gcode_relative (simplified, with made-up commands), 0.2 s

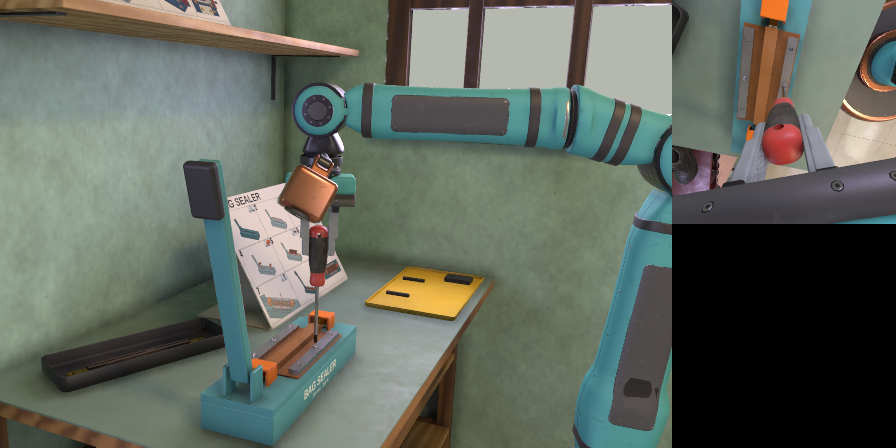R 460 234 1051, 0 0 -100, -74 -67 0, 31. Camera -184 1004 1305, 61 -77 -21, -78 -63 3

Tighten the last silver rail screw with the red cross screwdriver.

G91 G1 X-0.1 Y0.0 Z-6.6 A-0.1 B0.1 C-8.7 S21.6
